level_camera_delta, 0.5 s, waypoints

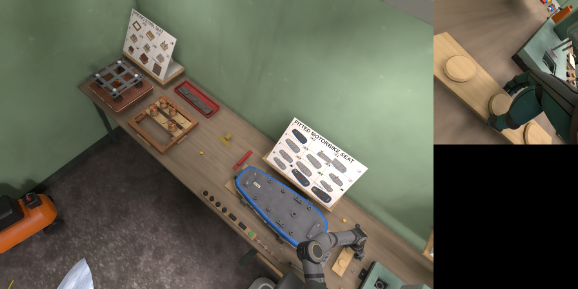R 810 1496 249, -14 98 13, 74 20 -64, 49, tips 13 7 104, 18 68 105, 4 69 105. Base. Camera 1515, 6 86 50, 100 -7 0

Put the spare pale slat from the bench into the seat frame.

R499485500500500500483t503539489i499475494m500486497 B500500500
